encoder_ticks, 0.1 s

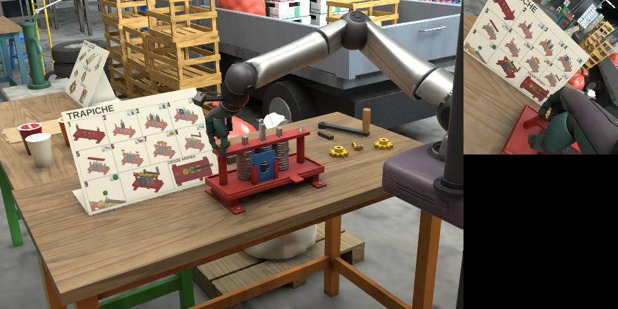R joints -12 64 74 84 81 -80 -83, 488 423 178, 0 0 -100, 100 0 0, 24, tips 15 18 124, 15 71 125, 6 43 74, -10 41 66, -22 39 59. Torso joints 738. Base. Camera -736 1049 707, 81 -44 -37, -49 -87 -5
1914,2771,2884,3006,2968,1139,1098,24,15,18,124,15,71,125,6,43,74,-10,41,66,-22,39,59,738,0,0,2048

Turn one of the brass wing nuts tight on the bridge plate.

1945,2772,2882,3001,2965,1161,1070,25,16,18,124,16,75,126,6,43,74,-10,41,66,-21,39,59,738,0,0,2048
